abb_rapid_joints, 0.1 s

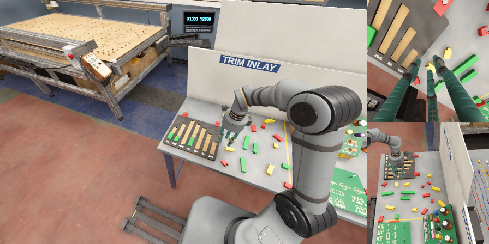R joints 37 -75 25 106 -15 57 121, 464 125 53, 0 1 -100, 99 -15 0, 40. Torso joints 705. Base. Camera 12 196 680, 60 23 -77, 35 -94 0
MoveAbsJ [36.8,-74.6,24.9,105.8,-14.7,57.1,121.0], vmax, fine, tool0;
g_MoveTo 39.9;
Set_torso [704.6];
Set_base [0.0,0.0,0.0];

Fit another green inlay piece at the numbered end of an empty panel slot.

MoveAbsJ [40.8,-72.2,23.5,108.4,-15.1,55.9,139.4], vmax, fine, tool0;
Set_base [0.0,-0.3,0.0];
